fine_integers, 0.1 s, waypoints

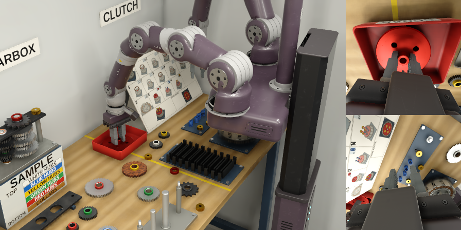R 352 -308 178, 0 -1 -100, -88 -47 1, 30. L 520 66 33, 0 0 -100, -37 -93 0, 25. Base. Camera -301 1381 1019, 36 -79 -50, -91 -41 0
35187,-30814,17750,26886,-16128,-7,3001,52005,6582,3334,-30823,5963,-30,2510,0,0,0

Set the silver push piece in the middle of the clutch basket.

35118,-30840,17777,26965,-16027,-92,3001,51793,6370,9853,-30798,5978,-29,21,-54,34,5
